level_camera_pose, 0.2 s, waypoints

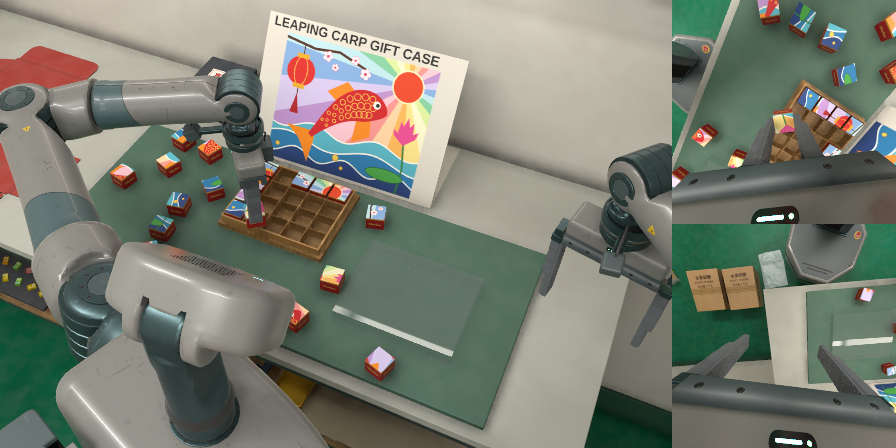R 351 870 598, 0 100 -1, -78 0 62, 128. L -162 1019 933, 0 100 -1, -25 1 97, 35. Base. Camera 1921, -1 75 66, 100 1 0
R588717400500600499422500562128 L459755483500600499475501597035 B500500500

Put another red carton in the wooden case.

R588717400500600500422500562128 L480756486500600500428500569030
